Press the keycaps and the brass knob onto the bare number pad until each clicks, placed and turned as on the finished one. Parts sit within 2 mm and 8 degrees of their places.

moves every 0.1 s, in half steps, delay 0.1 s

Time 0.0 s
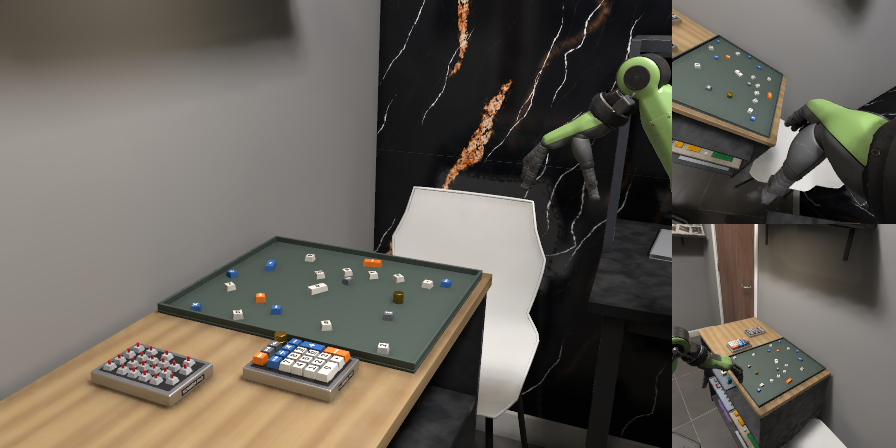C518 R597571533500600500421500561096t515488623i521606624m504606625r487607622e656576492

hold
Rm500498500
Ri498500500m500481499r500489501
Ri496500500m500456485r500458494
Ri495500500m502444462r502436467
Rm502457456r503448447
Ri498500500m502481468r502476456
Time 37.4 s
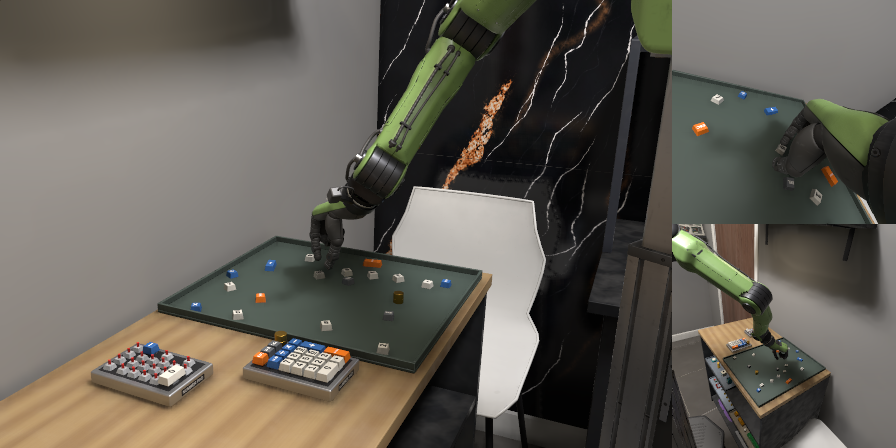C518 R498608546487599502450492586012t515528624i516566626m506543574r490540566e557504542

R551518558485520506500
R534520534486516504500
R516518515
R506514502
R501508498
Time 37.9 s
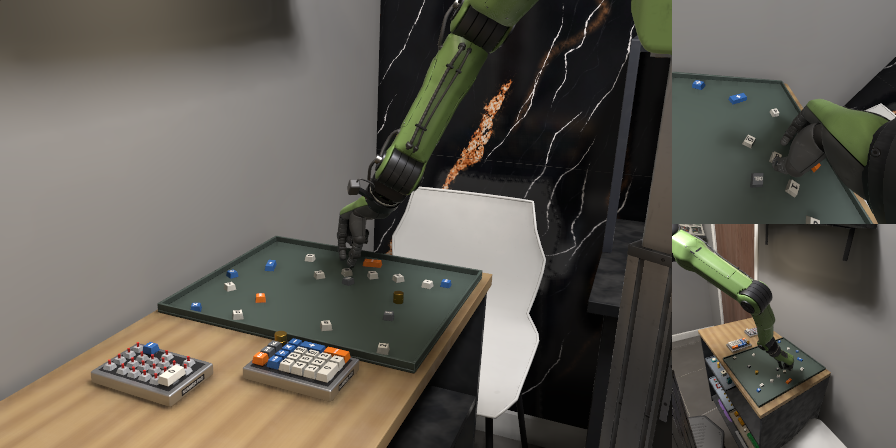C518 R507612557483598494462500593012t515528624i516566626m506543574r490540566e561502544

R500502500500500500500
hold
hold
R501506498500502500500
R501512498500504500500
R501514498
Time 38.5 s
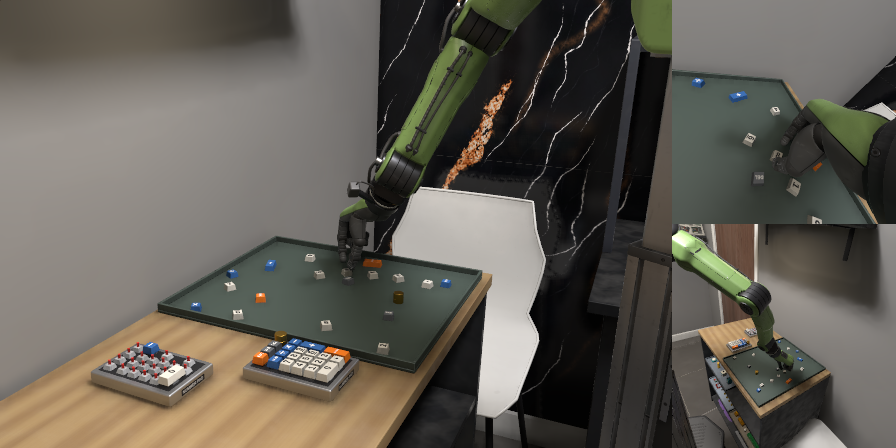C518 R507613557483598494463500593012t515528624i516566626m506543574r490540566e562503543

R500514500
R500512500
R500510500
hold
hold
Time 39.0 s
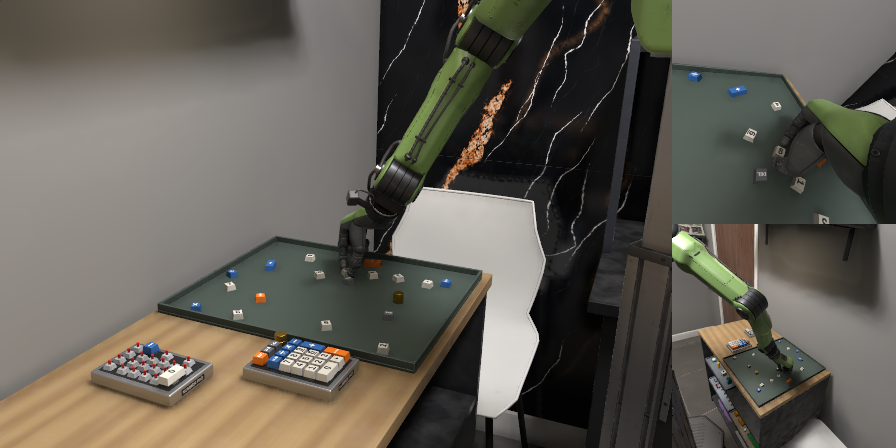C518 R507617557483598494464500593012t515528624i516566626m506543574r490540566e564508541

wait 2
Rt500504500i500496500
Rt500505500i500495500
Ri500495500
Rt500504500i500494500
Rt500503500i501494500
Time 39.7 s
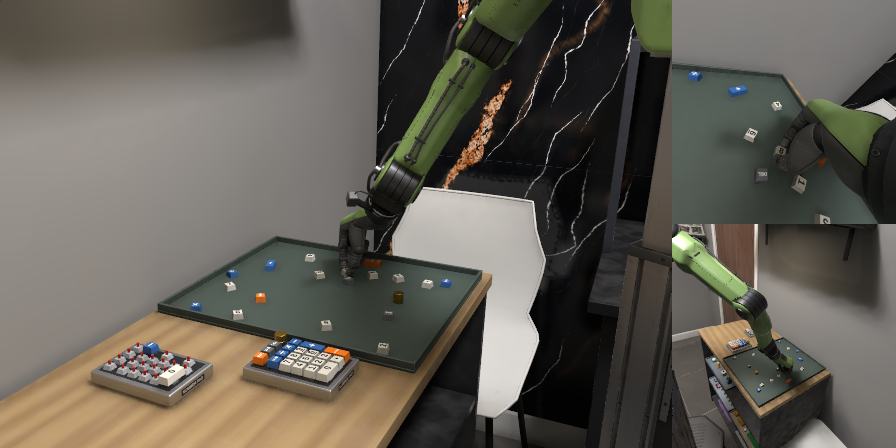C518 R507617557483598494464500593005t515532624i516561626m506543574r490540566e564508541

Rt500501500i500499499
Rt500503499i501495498
Rt500505498i500494497m500500497r500500497
Ri501494498
Rt501506499m500500497r500500497
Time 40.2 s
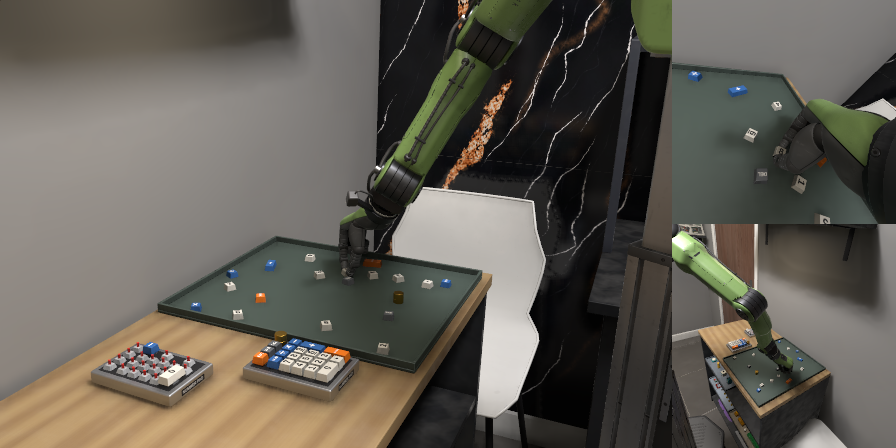C518 R507617557483598494464500593004t515533624i516559625m506544573r490540564e564508541

Ri501495499m500500497r500500497
Rm500500497
Rt500506498m500500497r500501498
hold
Rm500500498r500501498
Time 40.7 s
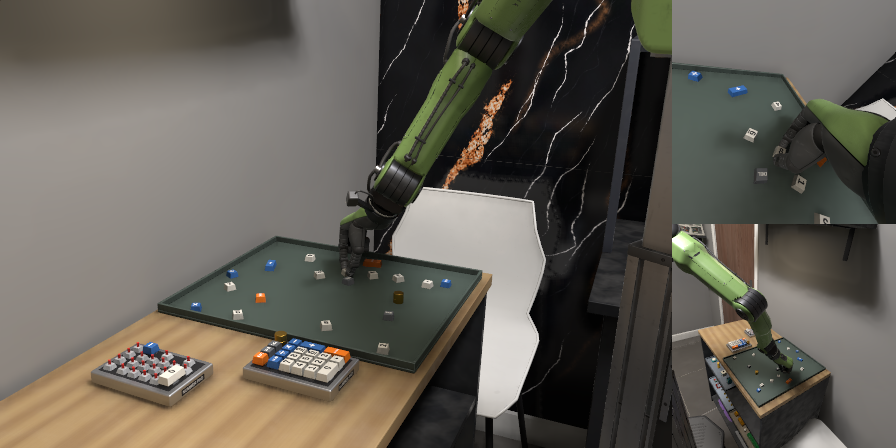C518 R507617557483598494464500593004t515533624i516559626m506544568r490541560e564508541

hold
hold
R501492498
R501484498
R500478500502500501500
R497476498502498501500
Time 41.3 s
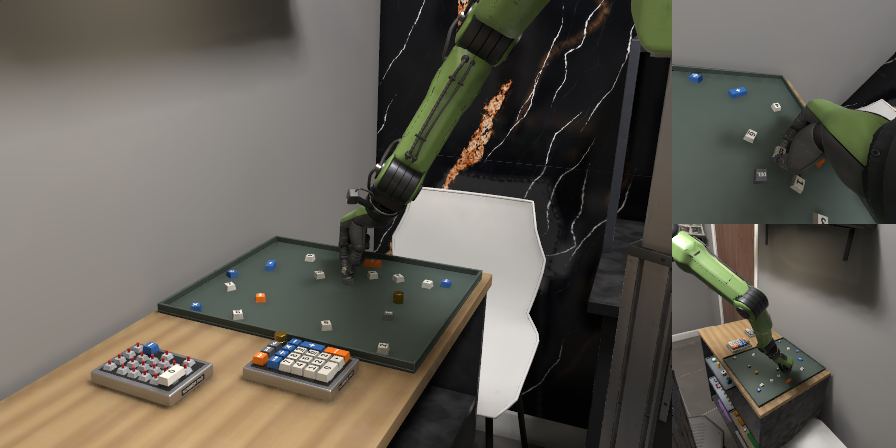C518 R507615557483598494464500593004t515533624i516559626m506544567r490541559e563506542

R478472483506490499500
R458470462507482498500
R437476438506480499500
R428488420503480502500
R426496414500482503500
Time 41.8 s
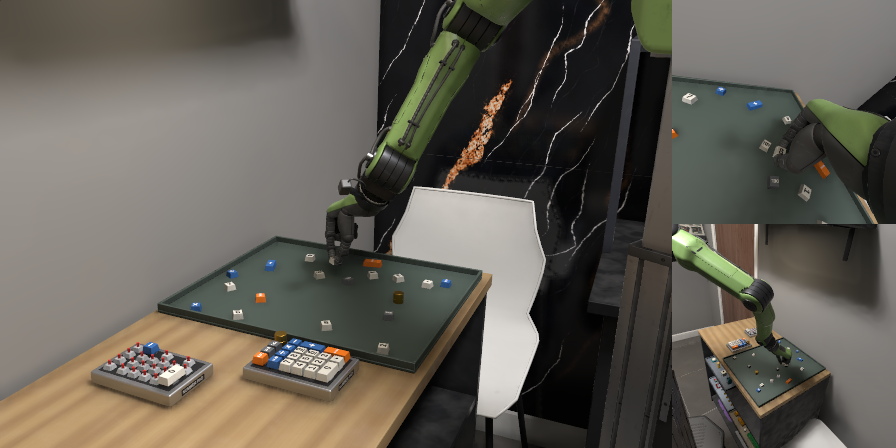C518 R499608550483599496454496589004t515533624i516559626m506544567r490541559e558502543

R428500413498484503500t501505499
R427502412498484503500
R427502412498484503500
R427502412498484503500
R428500410497482500500
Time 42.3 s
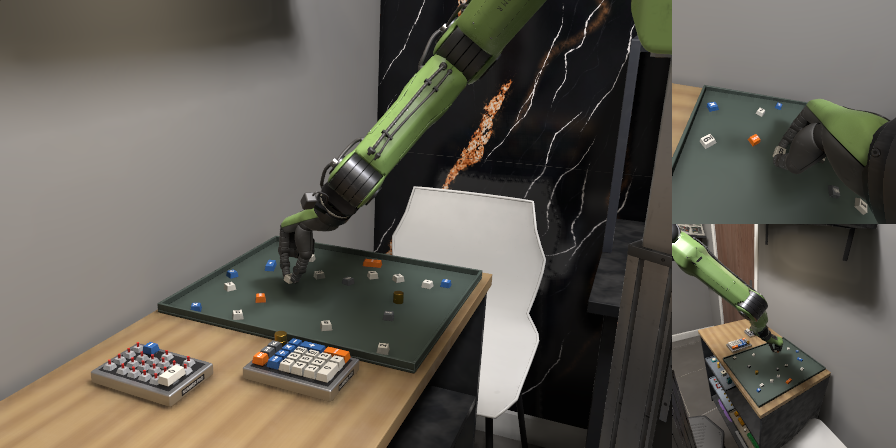C518 R480609526482598493441495581004t515533624i516559625m506544567r490541559e554515535

R429496409497482500500
R431492410499482502500
R431486410499484502500
R432482411499484502500
R434478410499484502500
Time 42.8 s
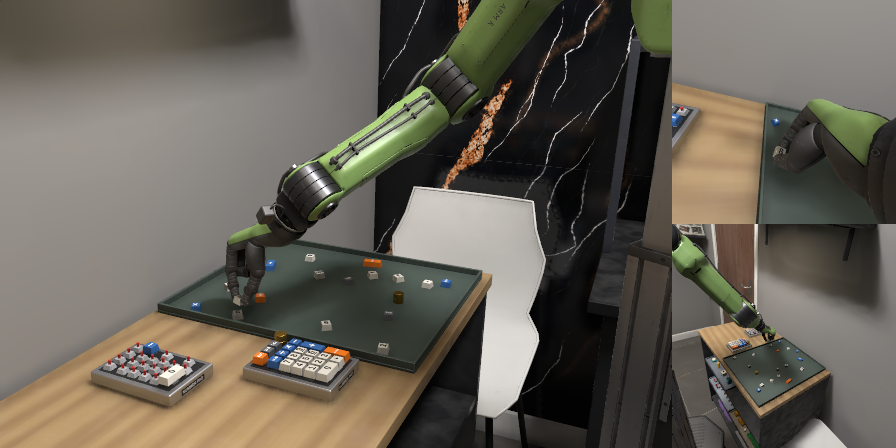C518 R461608502483598488429496571004t515533624i516559625m506544567r490541559e547528520

R435476411499484502500
R436476409497486500500
R438482408497484500500
R439496406497482498500
R444512410497482495500t502506499
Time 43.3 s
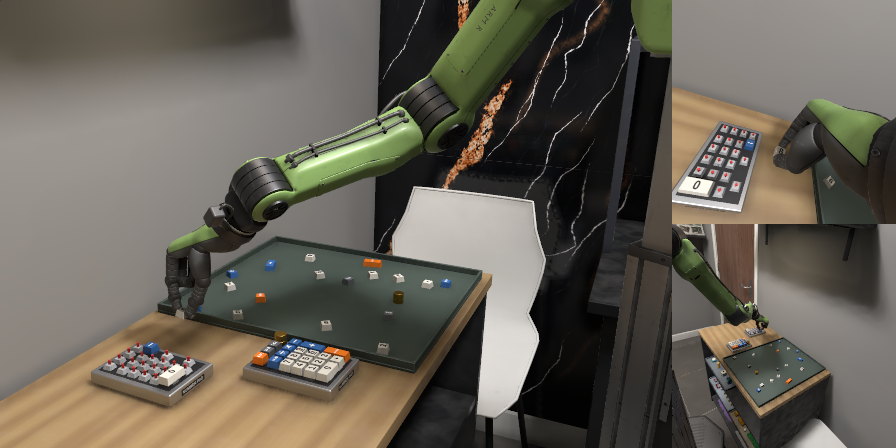C518 R444602478485598484420497560004t515533624i516559625m506544567r490541559e537536501

R458522427498484493500
R477528449499488494500
R491524475498492499500
R498516493
R502508501500500500500
